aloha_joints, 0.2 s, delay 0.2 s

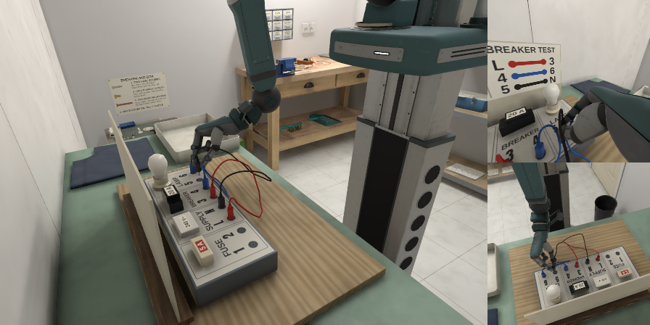R joints 12 66 125 -67 51, 543 -64 118, 55 37 -75, 63 -77 9, 1, tips 14 35 125, 16 57 126, 7 45 62. Torso joints 824. Camera 697 591 461, -34 -81 -47, -91 41 -5
[0.205, 1.154, 2.176, -1.178, 0.896, 0.01, 0.014, 0.035, 0.125, 0.016, 0.057, 0.126, 0.007, 0.045, 0.062, 0.824]

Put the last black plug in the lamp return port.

[0.205, 1.153, 2.176, -1.176, 0.895, 0.00, 0.016, 0.044, 0.122, 0.017, 0.048, 0.123, 0.007, 0.045, 0.063, 0.824]
